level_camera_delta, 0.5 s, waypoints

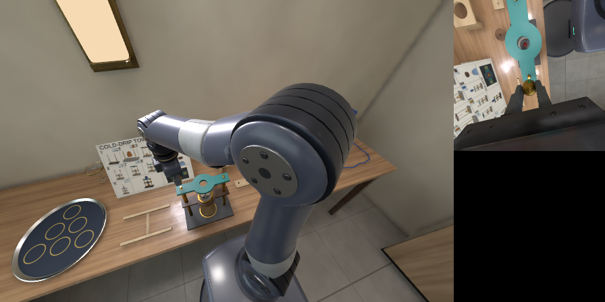R -175 467 317, 0 100 0, 44 0 -90, 27. Base. Camera 803, 0 72 69, 100 0 0

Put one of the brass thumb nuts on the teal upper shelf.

R500532500500500500488 B500500500
